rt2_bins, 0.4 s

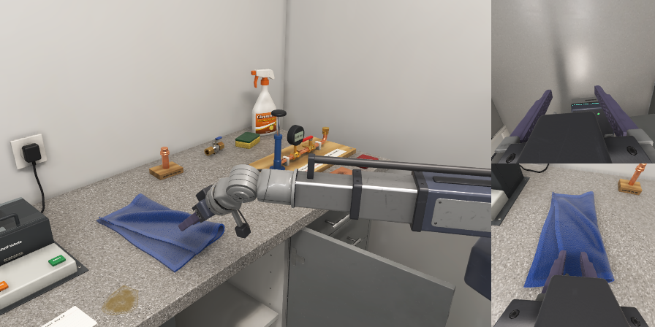R 347 -842 974, 2 -73 -68, -100 -3 1, 26. L 793 169 898, 0 0 -100, 0 -100 0, 80. Camera 892 -151 1513, -67 -62 -40, -68 73 -1

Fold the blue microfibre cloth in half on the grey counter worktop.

0 133 139 118 144 129 145 172 128 128 128 128 128 128 0
